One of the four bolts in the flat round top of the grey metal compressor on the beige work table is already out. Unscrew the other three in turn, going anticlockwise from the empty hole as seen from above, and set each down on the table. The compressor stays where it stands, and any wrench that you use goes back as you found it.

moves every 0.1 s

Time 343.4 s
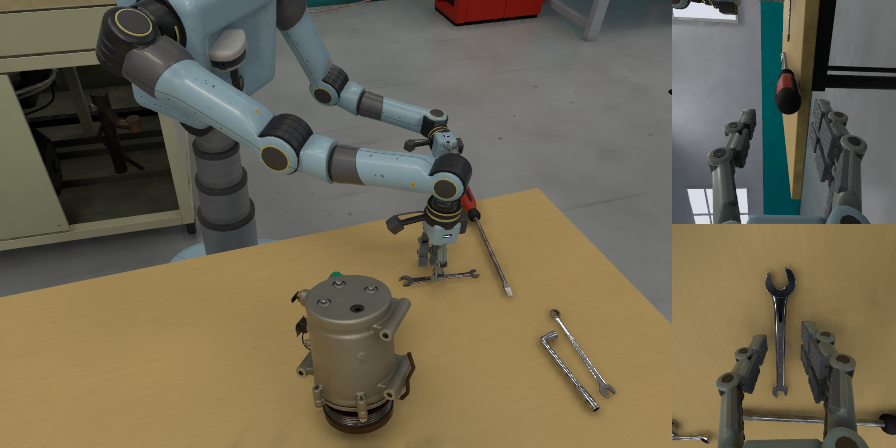C541 R550698445500600500481500598034e476644475 L576699528511504401500600504054e497683613

hold
R501506498500502500490
R501510496500504500500
R500511497
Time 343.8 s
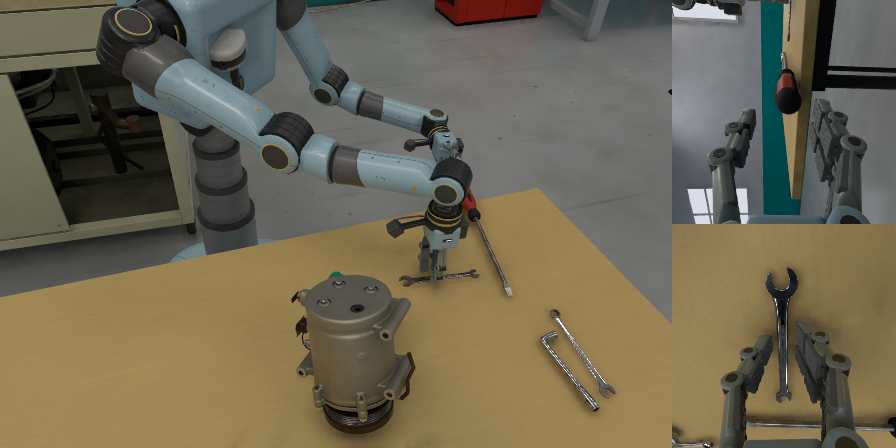C541 R550700444500600500483500599024e476643474 L576699528511504401500600504054e497683613

R500508499
R500506500
R500504500499500500476
R500504500
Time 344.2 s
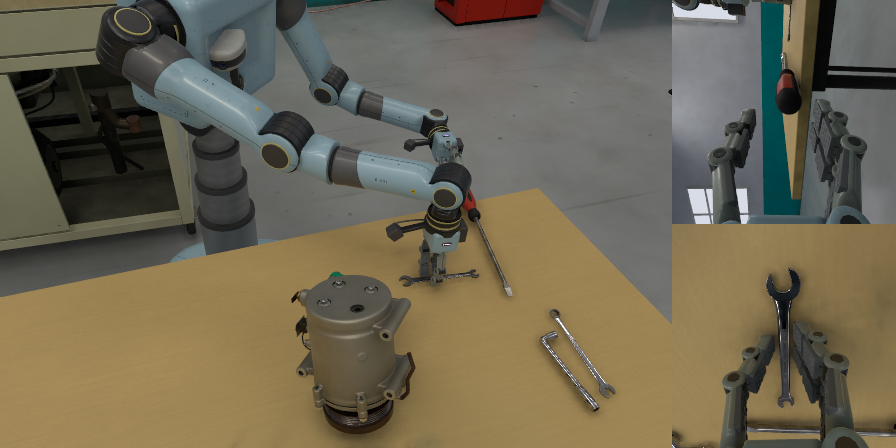C541 R551702444500600500484500599014e476642474 L576699528511504401500600504054e497683613

hold
hold
hold
hold
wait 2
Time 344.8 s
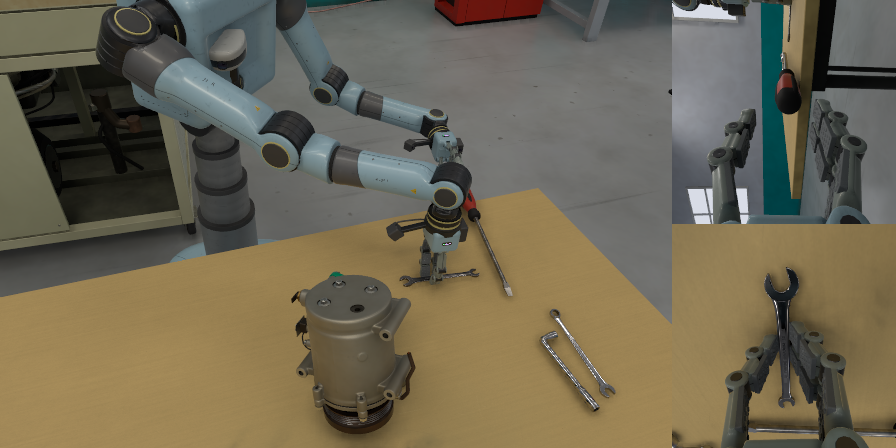C541 R551702444500600500484500599011e476642474 L576699528511504401500600504054e497683613

L500498499500500500474
L500488499
L500477500
L500469500
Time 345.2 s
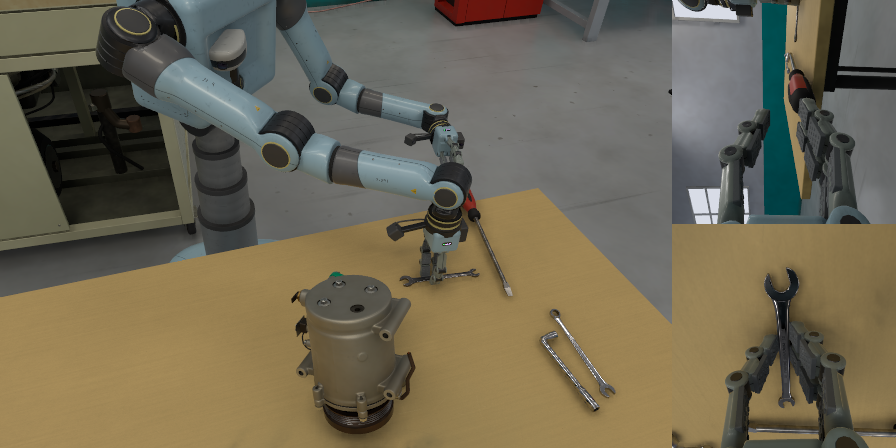C541 R551702444500600500484500599011e476642474 L576693528511504401500600504028e497683614

L500469499
L500471497
L499475493
R499502499 L497481485498501499500
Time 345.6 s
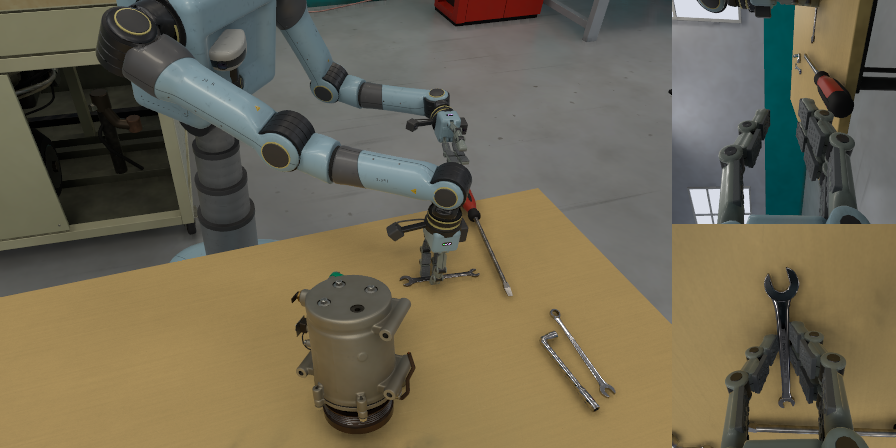C541 R551702444500600500484500599011e477642474 L576684527511504401500600504028e497683616

R499500499 L495488477497502498500
R499497499 L494494470497503497500
R499494499 L493496467497503497500
R499489500 L492498466496503497500
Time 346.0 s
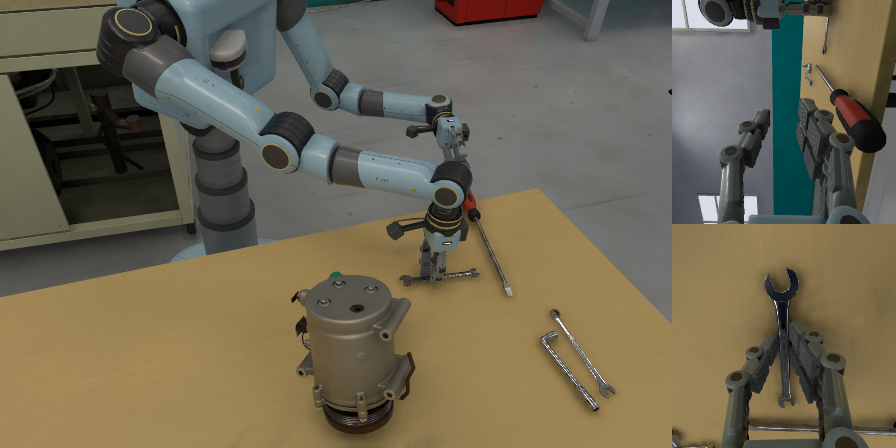C541 R550701444500600500484500599011e476642474 L574680514507499400503600499028e497683607

R499485501500499499500 L493498466496502497500
R499481501499492499500 L493498466497502497500
R499480501498484498500 L492498466497503497500
R499478501497479497500 L492499466497503498500
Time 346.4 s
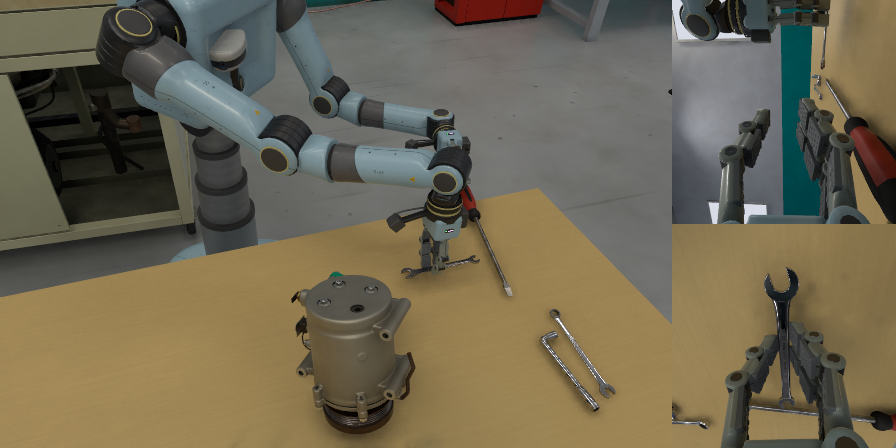C541 R550694444503600498470503595011e475645475 L571680500503494400507600494028e497682595

R499478501497477497500 L492498466497503498500
R498478501496477498500 L492498466497502497500
R499478501496478498500 L492498467497502497500
R499478501497478497500 L493498467497502497500
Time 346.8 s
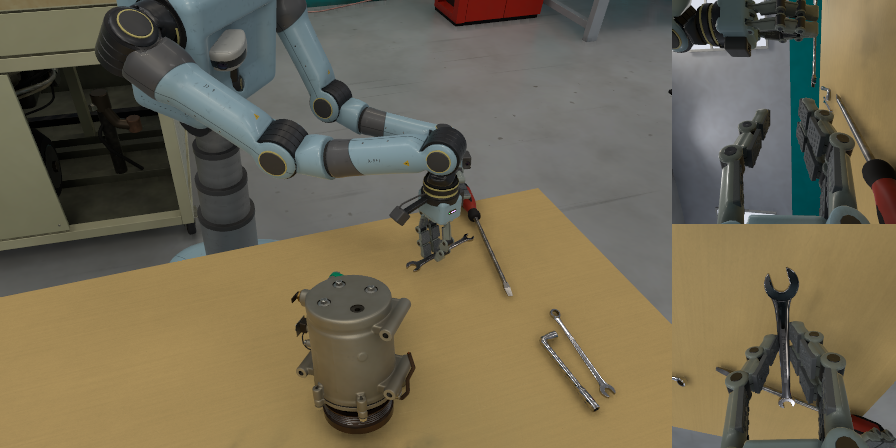C541 R550685444508600494443509581011e474649478 L568679486500489401510599489028e498680584

R499477501497478497500 L493498467497503498500
R499477501497478497500 L493499466497503498500
R499480501497480497500 L493498468497503497500
R499487500498487498500 L495499480
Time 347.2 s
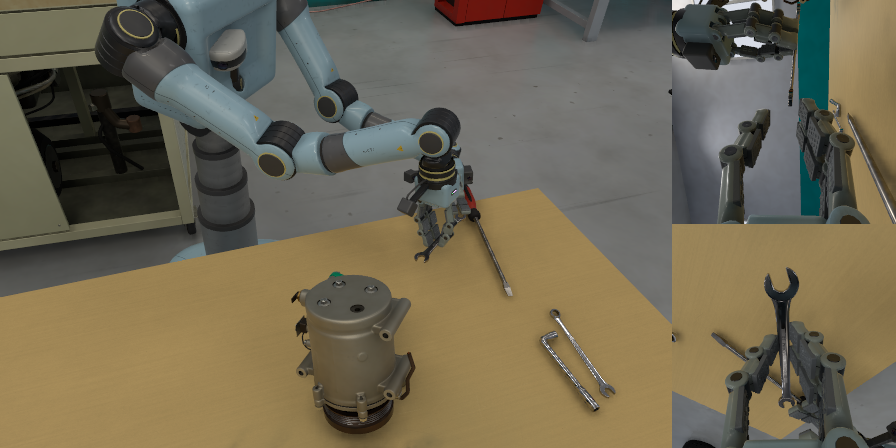C541 R549676445514599493422516561011e473650479 L565679473495484401514598484028e501674573

R499495500499494500500 L498499492
hold
hold
hold
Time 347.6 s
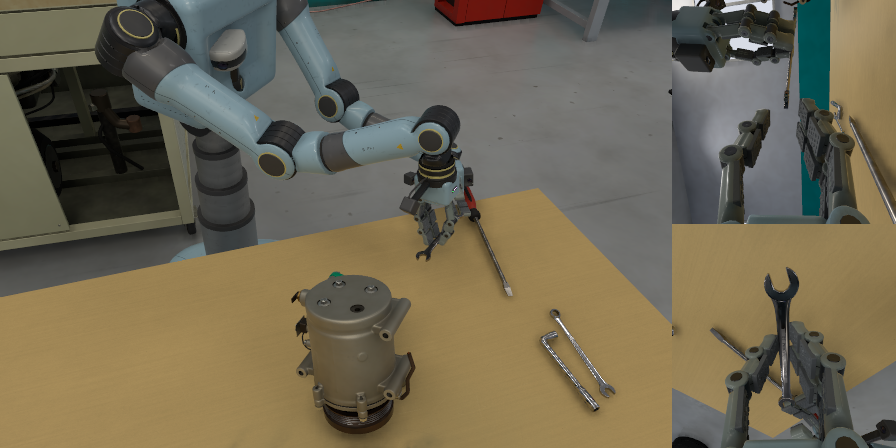C541 R549676445514599492420515559011e474650479 L565679472495484401514598484028e502673572

L496499493500499500500
L494499487500499501492
L494499483
L497499486
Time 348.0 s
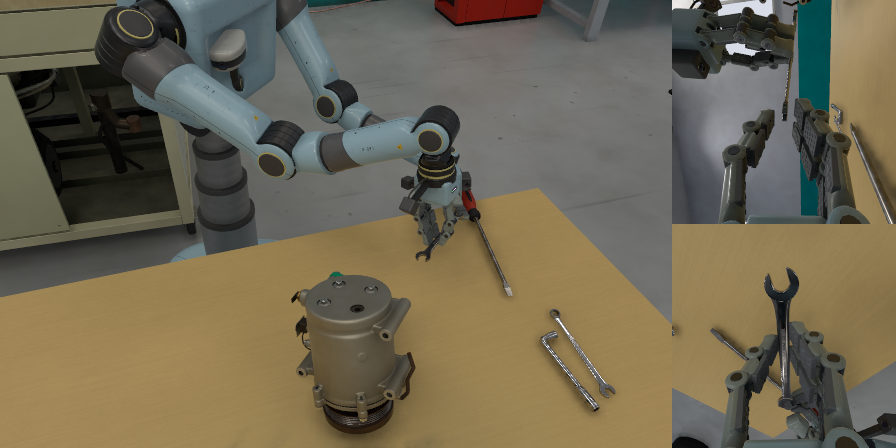C541 R549676445514599492421516559011e473650479 L563679467496484401513598484020e501672569

L499499489
L499499491
L500498494
L500499496
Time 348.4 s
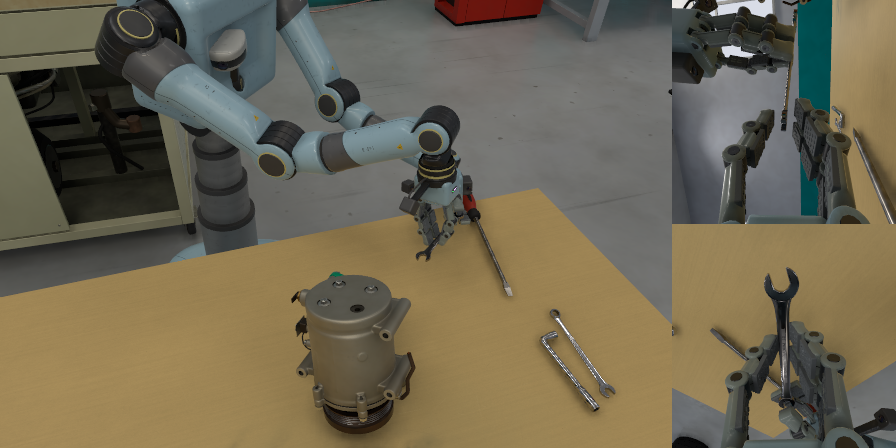C541 R549676445514599492421515559011e474650479 L563678464496484401513598484020e502670567

hold
hold
hold
L500500501500500500480
hold
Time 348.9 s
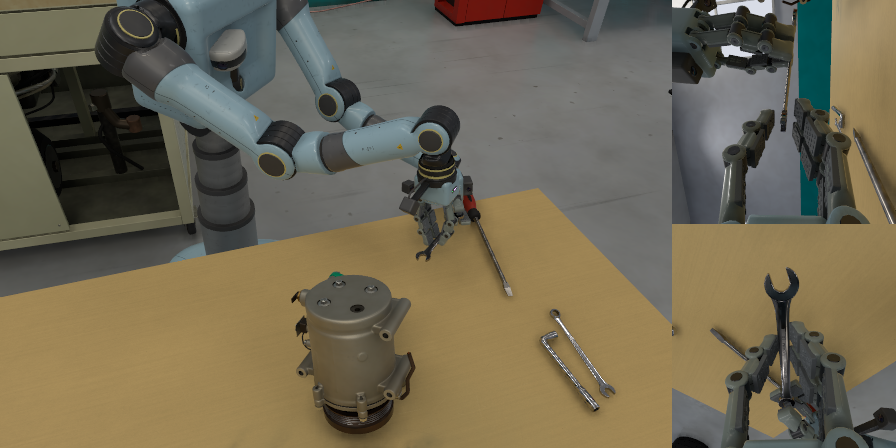C541 R549676445514599492421515559011e473650479 L563678464496484401513598484017e502670566

hold
L499499500
hold
hold
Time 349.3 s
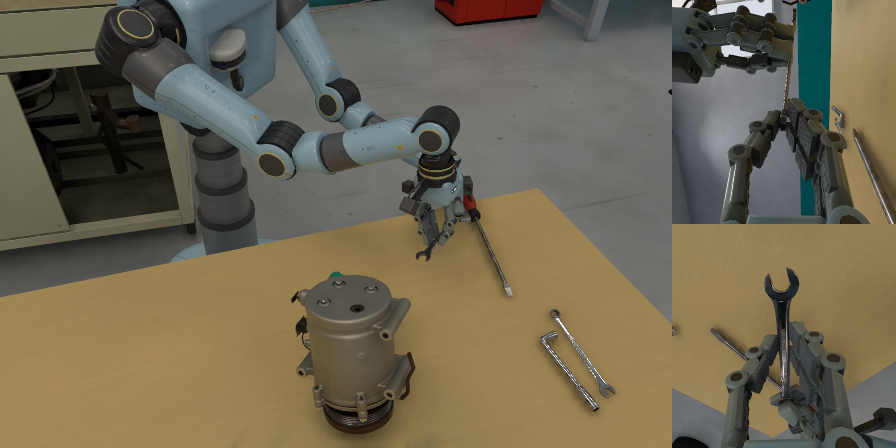C541 R549676445514599493421515559011e473650479 L563678464496484401513598484006e502670566

hold
hold
R500499501500500499517
hold
hold
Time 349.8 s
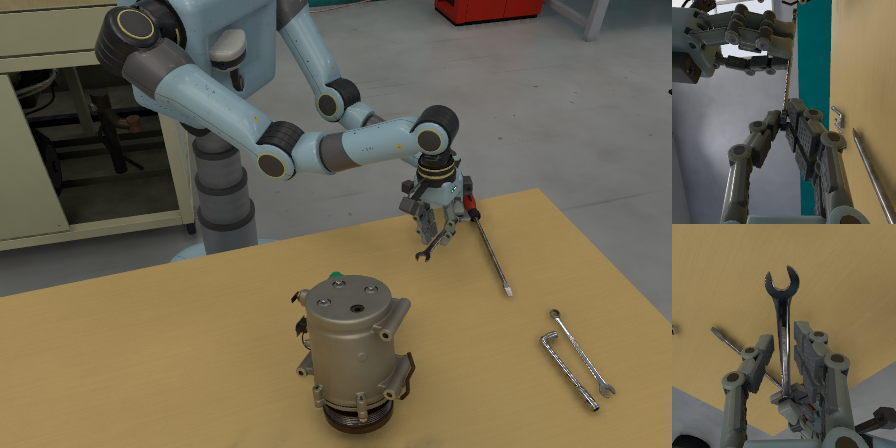C541 R549676445514599493421516559021e473650479 L563678464496485401513598484006e502670566

R499500500
hold
hold
R499493500
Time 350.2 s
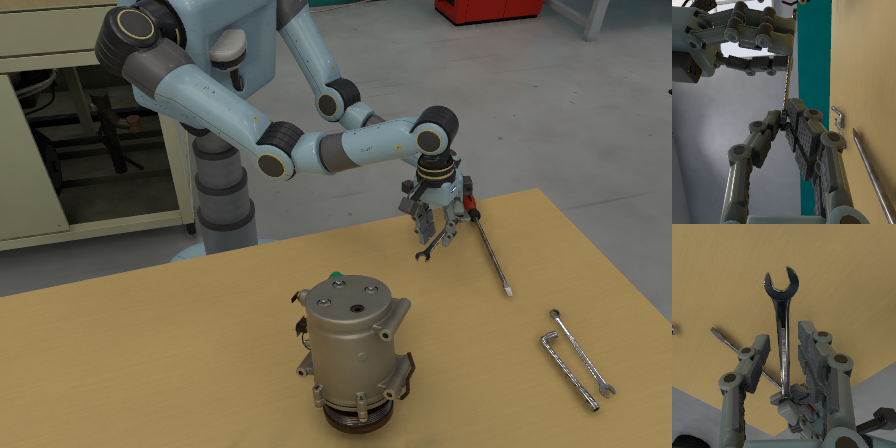C541 R549676445514599493421516559028e473651479 L563678464496485401513598484006e502670566

R498483501
R496476495499508497500
R495476483497522492500
R493478471496534487500
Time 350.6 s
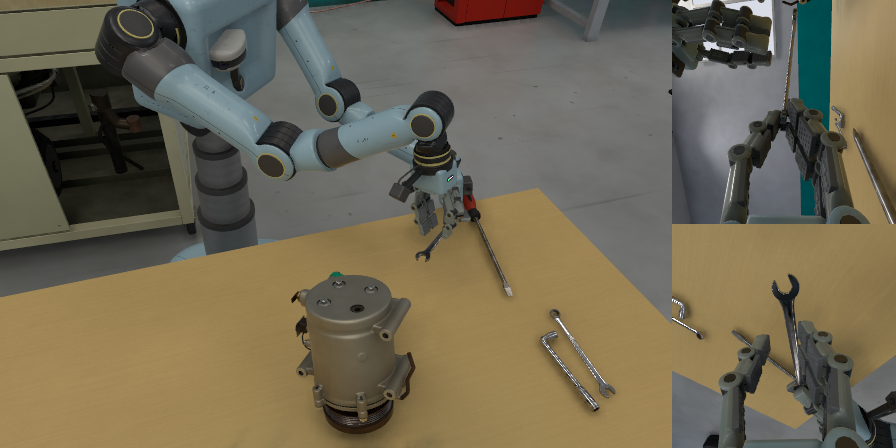C541 R548667441519597487434523572028e473650478 L563678464496485401513598484006e502670566

R492478467496538485500
R491476469497537483538
R489474470498536482500
R486474472499536480500
